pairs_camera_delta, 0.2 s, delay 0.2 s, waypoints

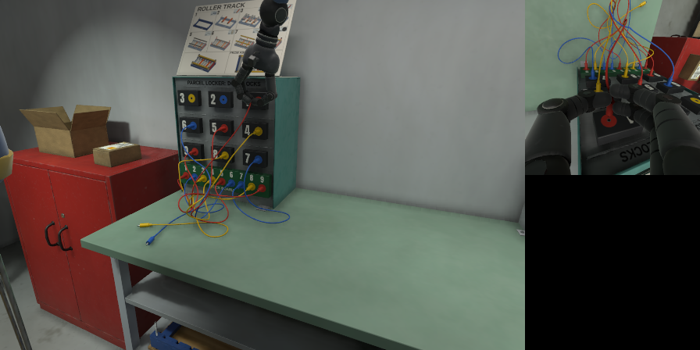R -37 -228 958, -26 80 55, -87 -44 23, 0, tips 0 -13 160, 15 5 160, -15 11 161. Base. Camera 464, 1 -95 -31

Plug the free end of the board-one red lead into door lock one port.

position x=+6 y=-4 z=+13 rotation rx=-0.1 ry=-0.7 rz=-0.5 grip=+1 thumb thumb_x=+0 thumb_y=+7 thumb_z=-4 index index_x=+0 index_y=-3 index_z=-2 middle middle_x=+0 middle_y=-8 middle_z=-4 | base forward=+0 left=+0 turn_left=+0.0
